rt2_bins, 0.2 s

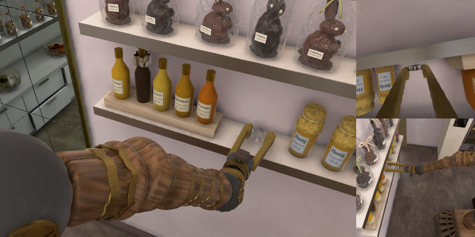R 917 -437 38, 94 -27 -19, 28 96 1, 51. Camera 151 -324 701, 75 15 -64, 23 -97 4

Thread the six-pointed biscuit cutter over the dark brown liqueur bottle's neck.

0 101 140 139 125 123 130 173
